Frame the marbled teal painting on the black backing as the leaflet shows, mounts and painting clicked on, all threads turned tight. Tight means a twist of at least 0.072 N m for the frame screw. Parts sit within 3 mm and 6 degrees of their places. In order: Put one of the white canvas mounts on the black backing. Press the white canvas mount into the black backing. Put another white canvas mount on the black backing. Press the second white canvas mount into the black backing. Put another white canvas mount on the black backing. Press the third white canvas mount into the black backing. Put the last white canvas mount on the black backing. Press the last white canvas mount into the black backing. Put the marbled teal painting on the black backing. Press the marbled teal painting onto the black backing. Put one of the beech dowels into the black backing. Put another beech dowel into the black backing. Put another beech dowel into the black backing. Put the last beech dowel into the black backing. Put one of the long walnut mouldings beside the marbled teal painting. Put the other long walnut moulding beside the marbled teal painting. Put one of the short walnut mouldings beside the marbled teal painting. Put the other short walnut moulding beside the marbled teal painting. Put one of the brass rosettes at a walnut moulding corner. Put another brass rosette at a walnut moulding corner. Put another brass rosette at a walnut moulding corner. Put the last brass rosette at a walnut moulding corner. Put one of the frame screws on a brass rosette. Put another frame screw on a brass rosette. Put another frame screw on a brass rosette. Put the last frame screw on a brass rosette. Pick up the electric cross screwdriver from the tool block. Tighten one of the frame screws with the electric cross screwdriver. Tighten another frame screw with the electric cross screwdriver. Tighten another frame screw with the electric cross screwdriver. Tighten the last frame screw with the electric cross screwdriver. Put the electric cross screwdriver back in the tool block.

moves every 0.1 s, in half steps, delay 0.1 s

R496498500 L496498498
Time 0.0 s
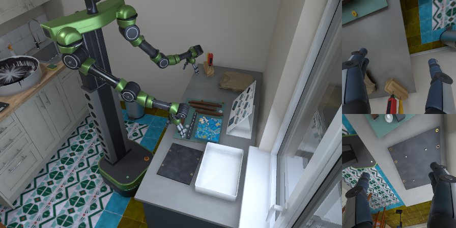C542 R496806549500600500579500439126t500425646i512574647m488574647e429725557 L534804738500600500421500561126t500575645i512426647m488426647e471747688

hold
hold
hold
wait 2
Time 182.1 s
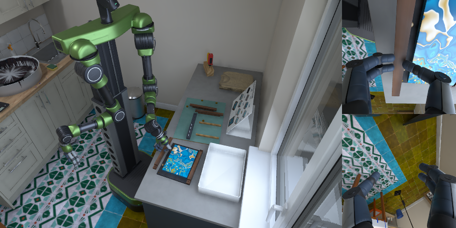C542 R334808488518594471575468443084t500449646i512550647m488550647e400763553 L475839531500600500592500462014t500515629i512484631m488484631e451765622

L528534491
L521538492
L512536497
L505530498
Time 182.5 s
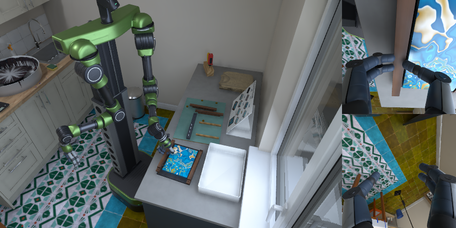C542 R334808488518594471575468443084t500449646i512550647m488550647e400763553 L479845529499600500593501462014t500515629i512484631m488484631e452765619

L502526501
L501524503
hold
hold
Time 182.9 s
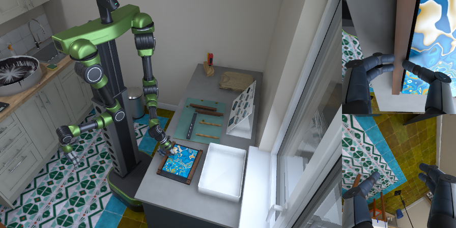C542 R334808488518594471575468443084t500449646i512550647m488550647e400763553 L480849529499600499593501462014t500515629i512484631m488484631e452765617

L499502502
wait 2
Lt500496498i500503499m500503499
Lt500499500i500500501m500501500
Lt500502500i500498500m500498500
Lt500503500i500497500m500497500
Lt500503500
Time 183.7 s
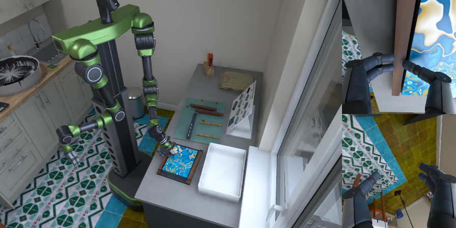C542 R334808488518594471575468443084t500449646i512550647m488550647e400763553 L480849529499600499593500462016t500516629i512483632m488483631e452765617

hold
Lt500502500
hold
L500492500
L500482500
L500468500
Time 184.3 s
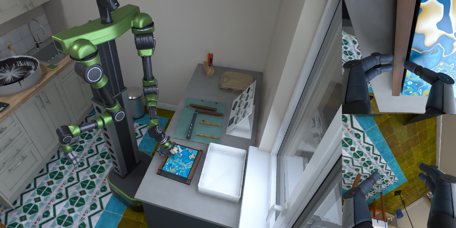C542 R334808488518594471575468443084t500449646i512550647m488550647e400763553 L480849529499600499593500462021t500519629i512481632m488481631e452765617

L499456502
L499458502i500500499
L499470502t500501501m500501499
L499484502i500501499
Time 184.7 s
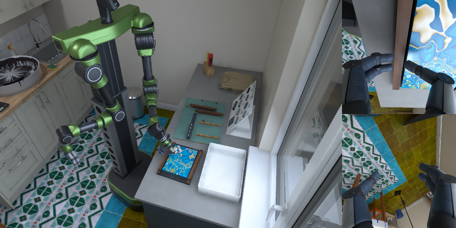C542 R334808488518594471575468443084t500449646i512550647m488550647e400763553 L480842529499600499593500462021t500519629i512481631m488481631e452765619

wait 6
L501500503
hold
hold
L517496526500484500500i500499500m500499500
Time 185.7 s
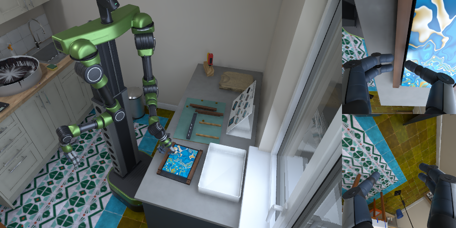C542 R334808488518594471575468443084t500449646i512550647m488550647e400763553 L480842529499600499593500462021t500520630i512482630m488482630e452765619

L537494548500466500500
L560494579500454500500
L576494602500448500500
L587494616501450498500
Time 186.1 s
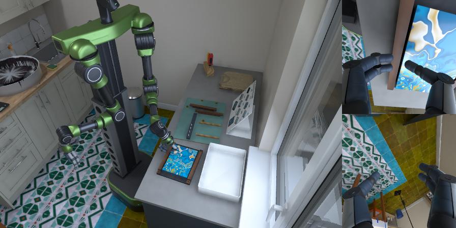C542 R334808488518594471575468443084t500449646i512550647m488550647e400763553 L486841537499600499598501478022t500520630i512481631m488481631e451765624

L591494622501452498500
L592496623501456498500
L593496621503456499500
L593496621503456499500
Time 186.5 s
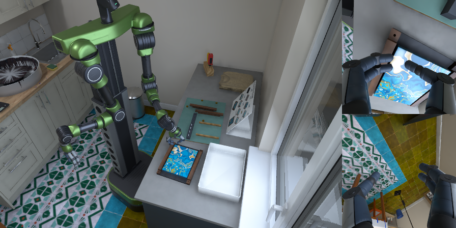C542 R334808488518594471575468443084t500449646i512550647m488550647e400763553 L498840553499600499600501501022t500520630i512481631m488481631e448765631

L595496622503456499500
L594498624501454498500
L594498624501452498500
L592498623501450498500
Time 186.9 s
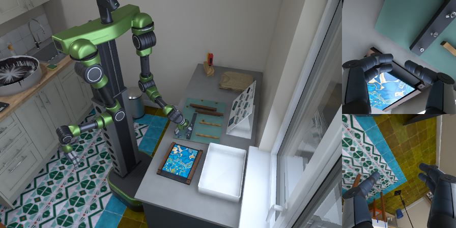C542 R334808488518594471575468443084t500449646i512550647m488550647e400763553 L515840574499600499596501527022t500520630i512481631m488481631e443765633

L592496623503448499500
L594496624503448499500
L595496622504448497500
L595496622504450497500
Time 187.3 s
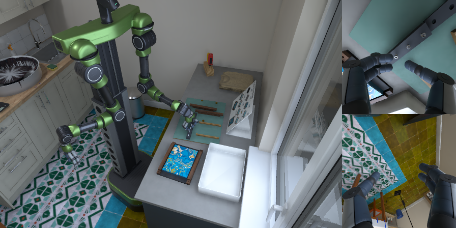C542 R334808488518594471575468443084t500449646i512550647m488550647e400763553 L529839592499600499585501553022t500520630i512481631m488481631e445765628

L594498624503452499500
L595498622503454499500
L597498623503454499500
L595498622503454499500
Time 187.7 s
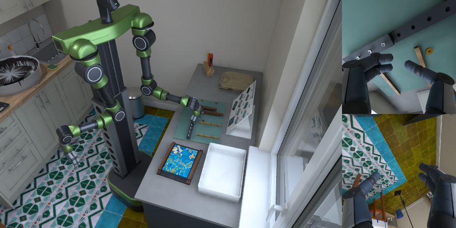C542 R334808488518594471575468443084t500449646i512550647m488550647e400763553 L544839611500600499569501573022t500520630i512481631m488481631e454765624

L596496625503454499500
L595496622503454499500
L592496619503454499500
L581496605503452499500
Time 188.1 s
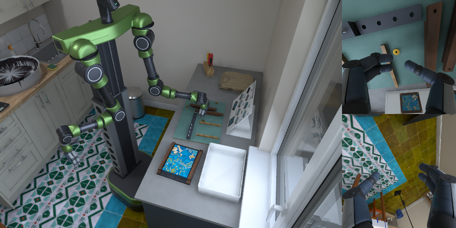C542 R335808488518594471575468443084t500449646i512550647m488550647e400763553 L559839630500600499549501587022t500520630i512481631m488481631e469764623

L566498586503456499500
L542498557501466498500
hold
hold
